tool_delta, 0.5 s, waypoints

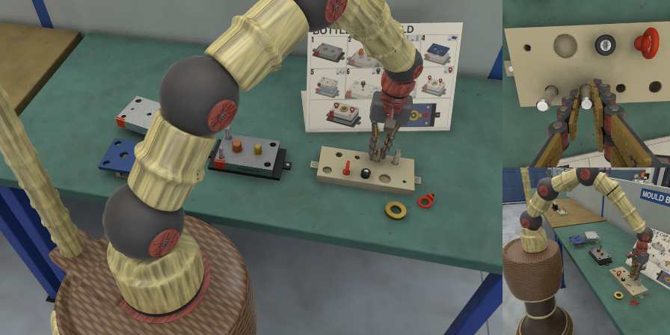R 323 890 848, -1 100 0, -98 -1 22, 14. Base. Camera 1807, -1 75 67, 100 2 0

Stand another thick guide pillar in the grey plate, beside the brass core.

R502524442500501500486 B501500500
